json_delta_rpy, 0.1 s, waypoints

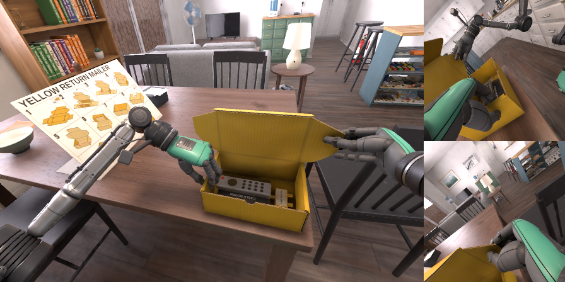R 596 -100 925, 42 86 -30, 88 -47 -9, 0, tips 14 38 123, 21 51 125, 4 55 125, -12 60 122, -28 50 110. L 502 166 813, 1 -25 -97, 0 97 -25, 3, tips 14 -39 123, 20 -57 125, 5 -57 125, -10 -43 56, -22 -41 51. Base. Head 18 22. Camera 206 28 1188, 75 29 -60, 30 -95 -8

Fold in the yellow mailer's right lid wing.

{"right": {"position": {"x": -4.6, "y": 6.3, "z": -0.5}, "rotation": {"roll": -0.6, "pitch": 1.4, "yaw": -5.0}, "thumb": {"thumb_x": 4.1, "thumb_y": 24.3, "thumb_z": -10.6}, "index": {"index_x": -0.8, "index_y": -12.8, "index_z": -5.8}, "middle": {"middle_x": 0.5, "middle_y": -10.5, "middle_z": -4.5}, "ring": {"ring_x": 0.6, "ring_y": -3.7, "ring_z": -1.7}, "little": {"little_x": 0.5, "little_y": -1.5, "little_z": -0.2}}, "left": {"position": {"x": 1.3, "y": -1.1, "z": -12.4}, "rotation": {"roll": 0.3, "pitch": 0.6, "yaw": 0.6}, "grip": 0.00, "thumb": {"thumb_x": 6.0, "thumb_y": -34.5, "thumb_z": -19.0}, "index": {"index_x": -0.8, "index_y": 20.1, "index_z": -9.0}, "middle": {"middle_x": -0.7, "middle_y": 19.3, "middle_z": -10.1}, "ring": {"ring_x": -0.1, "ring_y": -0.3, "ring_z": -0.1}, "little": {"little_x": 0.4, "little_y": 0.0, "little_z": -0.1}}, "base": {"forward": -0.3, "left": 0.1, "turn_left": 0.0}, "head": {"pan": -0.5, "tilt": 0.7}}
